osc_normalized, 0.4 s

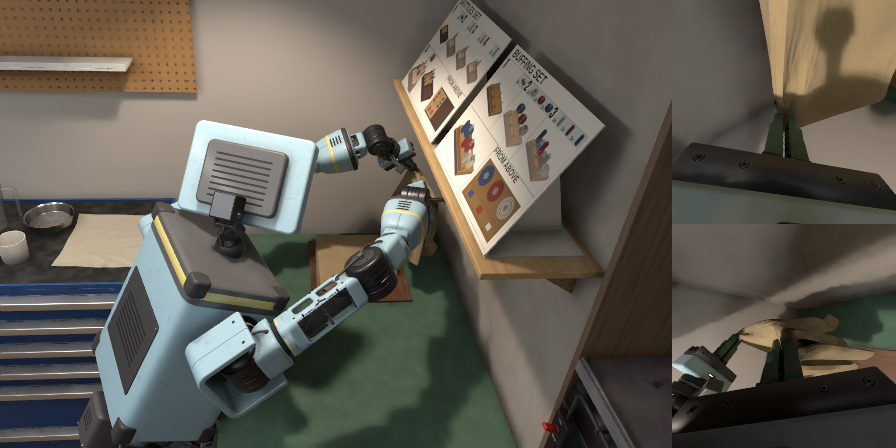R 751 70 334, 65 54 -53, -1 -69 -72, 4. L 827 272 341, 76 10 -64, -60 48 -64, 5. Base. Camera -190 -1099 1241, 40 73 -56, 89 -45 4

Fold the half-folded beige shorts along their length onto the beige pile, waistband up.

[0.035, 0.033, -0.004, 0.019, 0.011, -0.024, 0.97, 0.073, 0.025, -0.004, 0.037, -0.013, -0.014, 0.88, 0.000, 0.000, 0.000]
